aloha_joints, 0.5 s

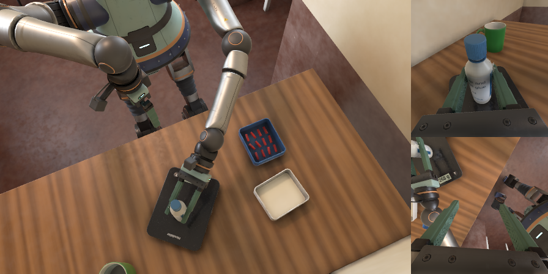R joints 137 12 -120 72 -42 90 118, 455 -69 260, 0 1 -100, -94 -34 0, 80. L joints 83 6 -100 48 138 -11 131, 695 -99 90, 59 -73 -33, -78 -63 0, 41. Torso joints 336. Camera 860 -26 937, -38 10 -92, 39 92 -6
[1.455, 0.104, -1.741, 0.845, 2.413, -0.188, 2.290, 0.51, 2.388, 0.204, -2.090, 1.264, -0.727, 1.579, 2.067, 1.00, 0.336]

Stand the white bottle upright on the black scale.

[1.452, 0.101, -1.740, 0.838, 2.414, -0.193, 2.291, 0.82, 2.387, 0.204, -2.090, 1.264, -0.727, 1.579, 2.067, 1.00, 0.335]
